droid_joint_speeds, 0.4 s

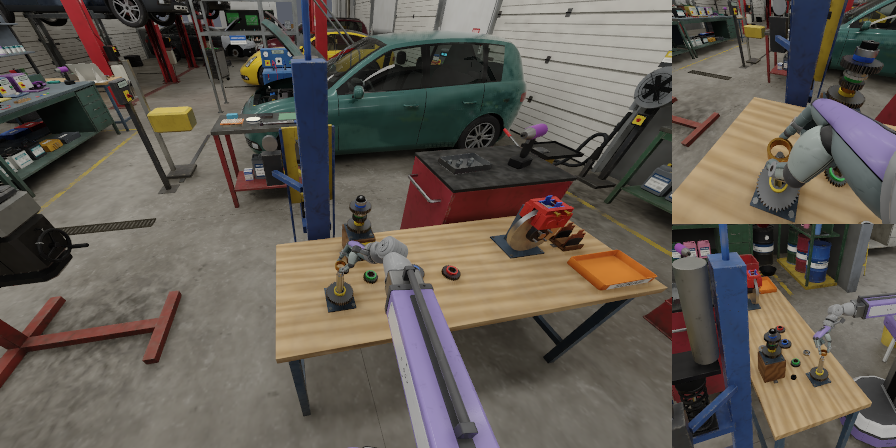R joints -10 89 31 38 -55 -6, 630 237 204, -15 55 -82, 97 26 0, 14, tips 16 21 122, 16 67 123, 7 33 70, -8 29 64, -17 31 56. Torso joints 650. Camera 41 182 861, 77 10 -63, 12 -99 0

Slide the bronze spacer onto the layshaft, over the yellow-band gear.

[-0.02, -0.11, -0.001, 0.02, 0.13, -0.10, 1.00, 0.000, 0.000, 0.000, 0.000, 0.000, 0.000, 0.000, 0.000, 0.000, 0.000, 0.000, 0.000, 0.000, 0.000, 0.000, 0.000]
